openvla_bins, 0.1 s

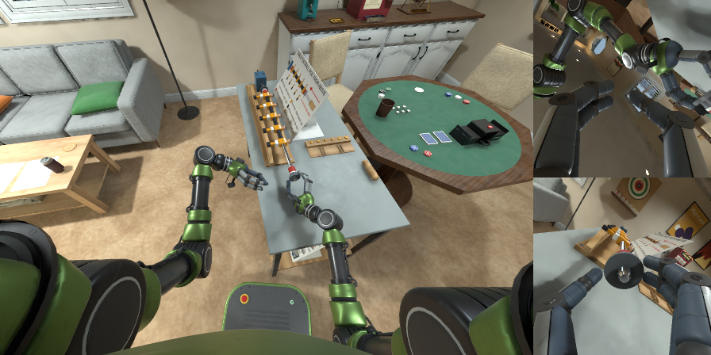R 122 8 825, -24 -82 51, 70 -51 -50, 51, tips 0 -34 145, 12 35 147, -12 34 147. L -16 23 704, 83 49 -27, 42 -21 88, 18, tips 0 17 144, 12 -18 146, -12 -18 146. Base. Camera 1543, 0 -57 -82

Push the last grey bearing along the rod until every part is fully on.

130 131 127 128 128 128 103 128 128 128 128 128 128 128 128 128 127 128 128 128 123 125 45 128 128 128 128 128 128 128 128 128 128 128 128
